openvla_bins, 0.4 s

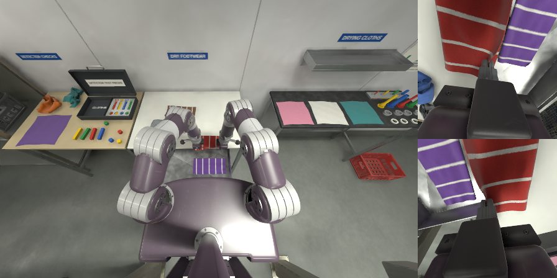R 91 56 1001, -3 38 92, 0 -92 38, 3. L -77 55 1003, 3 40 92, 0 92 -40, 2. Base. Head 0 60. Camera 1779, 0 -50 -87

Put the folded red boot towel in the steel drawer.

128 126 130 127 128 128 8 128 127 130 127 128 128 1 129 128 128 128 128
